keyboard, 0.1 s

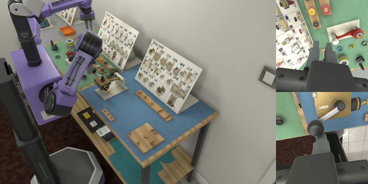R -290 874 1152, 1 100 -1, 61 -1 -79, 0. L -338 786 1534, 1 100 0, -98 1 -19, 15. Base. Camera 1043, 0 67 74, 100 0 0

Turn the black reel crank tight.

R> d20 f1 w16
